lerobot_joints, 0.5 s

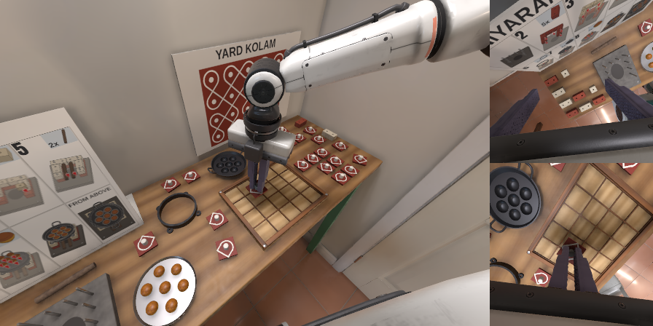R joints 120 31 -122 107 112 -68 107, 429 -135 71, 0 0 -100, -67 -74 0, 10. L joints 31 117 -8 117 123 -100 21, 276 430 238, 0 0 -100, 0 -100 0, 128. Torso joints 329. Base. Head -16 45. Camera 148 -22 450, 68 -19 -71, -27 -96 0
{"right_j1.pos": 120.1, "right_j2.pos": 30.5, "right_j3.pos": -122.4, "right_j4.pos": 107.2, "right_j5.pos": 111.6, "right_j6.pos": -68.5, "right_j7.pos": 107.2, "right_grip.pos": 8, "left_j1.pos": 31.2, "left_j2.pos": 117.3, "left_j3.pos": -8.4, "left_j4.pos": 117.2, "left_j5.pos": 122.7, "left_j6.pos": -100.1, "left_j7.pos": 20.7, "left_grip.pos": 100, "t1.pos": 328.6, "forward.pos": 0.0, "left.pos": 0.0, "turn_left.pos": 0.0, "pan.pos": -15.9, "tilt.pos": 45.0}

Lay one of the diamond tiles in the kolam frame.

{"right_j1.pos": 117.6, "right_j2.pos": 30.3, "right_j3.pos": -123.6, "right_j4.pos": 107.2, "right_j5.pos": 108.9, "right_j6.pos": -66.2, "right_j7.pos": 107.4, "right_grip.pos": 0, "left_j1.pos": 31.1, "left_j2.pos": 117.3, "left_j3.pos": -8.3, "left_j4.pos": 117.2, "left_j5.pos": 122.7, "left_j6.pos": -100.1, "left_j7.pos": 20.7, "left_grip.pos": 100, "t1.pos": 328.6, "forward.pos": 0.0, "left.pos": 0.0, "turn_left.pos": 0.0, "pan.pos": -15.9, "tilt.pos": 45.0}
